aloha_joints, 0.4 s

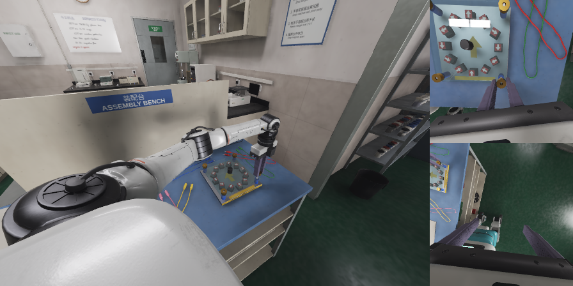R joints 150 32 -101 85 -39 115 -120, 335 -164 525, 0 0 -100, 0 -100 0, 128. L joints 71 36 -61 52 -113 94 105, 599 362 89, 0 0 -100, 100 5 0, 27. Torso joints 405. Base. Head 54 32. Camera 123 72 576, 50 68 -53, 81 -59 0
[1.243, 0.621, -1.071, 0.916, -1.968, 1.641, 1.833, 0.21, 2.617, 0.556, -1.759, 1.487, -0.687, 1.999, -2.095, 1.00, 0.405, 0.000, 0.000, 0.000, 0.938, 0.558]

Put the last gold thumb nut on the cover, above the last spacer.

[1.221, 0.618, -1.075, 0.905, -1.971, 1.612, 1.826, 0.00, 2.617, 0.556, -1.758, 1.487, -0.687, 1.999, -2.095, 1.00, 0.405, 0.000, 0.000, 0.000, 0.937, 0.558]
